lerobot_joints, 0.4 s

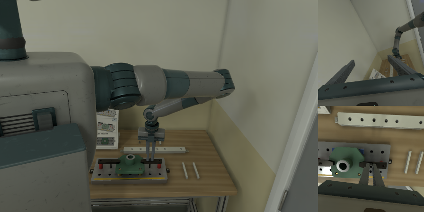R joints 48 83 -90 119 63 -58 -107, 355 -489 88, 0 0 -100, -48 -88 0, 13. L joints 50 17 -6 106 101 -82 133, 597 49 616, 4 -100 -7, -94 -1 -35, 128. Torso joints 930. Base. Camera -497 -53 805, 80 -44 -41, -46 -89 6
{"right_j1.pos": 48.4, "right_j2.pos": 83.2, "right_j3.pos": -89.7, "right_j4.pos": 119.4, "right_j5.pos": 62.5, "right_j6.pos": -57.5, "right_j7.pos": -107.1, "right_grip.pos": 10, "left_j1.pos": 49.6, "left_j2.pos": 17.1, "left_j3.pos": -6.5, "left_j4.pos": 106.1, "left_j5.pos": 100.9, "left_j6.pos": -81.9, "left_j7.pos": 133.4, "left_grip.pos": 100, "t1.pos": 930.0, "forward.pos": 0.0, "left.pos": 0.0, "turn_left.pos": 0.0}

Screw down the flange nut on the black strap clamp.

{"right_j1.pos": 47.5, "right_j2.pos": 83.1, "right_j3.pos": -88.7, "right_j4.pos": 119.5, "right_j5.pos": 61.9, "right_j6.pos": -58.0, "right_j7.pos": -47.8, "right_grip.pos": 8, "left_j1.pos": 49.6, "left_j2.pos": 17.1, "left_j3.pos": -6.5, "left_j4.pos": 106.1, "left_j5.pos": 100.9, "left_j6.pos": -81.9, "left_j7.pos": 133.5, "left_grip.pos": 100, "t1.pos": 929.5, "forward.pos": 0.1, "left.pos": 0.1, "turn_left.pos": 0.0}
